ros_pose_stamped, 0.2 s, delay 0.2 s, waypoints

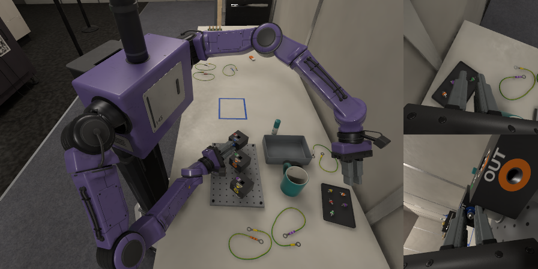R 314 119 82, 37 93 0, 51 -20 -84, 17. L 726 82 168, 38 -52 -76, -81 -58 -1, 17. Base. Camera 476 -423 756, -33 60 -73, 89 45 -3
right_pose: {position: {x: 0.3137, y: 0.1188, z: 0.0820}, orientation: {x: -0.704, y: -0.072, z: -0.326, w: 0.627}}
right_gripper: {position: 0.0170}
left_pose: {position: {x: 0.7255, y: 0.0822, z: 0.1681}, orientation: {x: 0.834, y: -0.431, z: 0.307, w: 0.155}}
left_gripper: {position: 0.0170}
base: {forward: 0.0000, left: 0.0000, turn_left: 0.000}

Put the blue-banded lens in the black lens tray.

right_pose: {position: {x: 0.3138, y: 0.1186, z: 0.0823}, orientation: {x: -0.694, y: 0.143, z: -0.128, w: 0.694}}
left_pose: {position: {x: 0.7257, y: 0.0823, z: 0.1678}, orientation: {x: 0.833, y: -0.433, z: 0.307, w: 0.156}}
base: {forward: 0.0000, left: 0.0000, turn_left: -0.001}
